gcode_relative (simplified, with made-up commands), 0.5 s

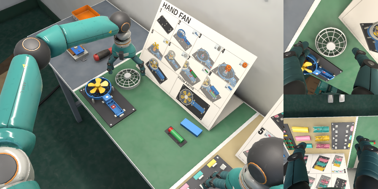R 423 -118 214, 0 0 -100, 0 100 0, 126, tips 0 -75 146, 12 74 147, -12 74 147. L 581 486 57, 0 1 -100, 62 -79 0, 114, tips 0 66 145, 12 -65 146, -12 -65 147. Base. Camera 190 -123 814, 37 49 -79, 76 -65 -5

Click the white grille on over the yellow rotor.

T2 G91 G1 X-0.9 Y0.8 Z-24.5 A0.0 B0.0 C0.0 S108.0
T2 M100 (thumb) 0.0 -6.0 0.1
T2 M100 (index) 0.0 5.3 -0.3
T2 M100 (middle) 0.0 3.6 -0.5
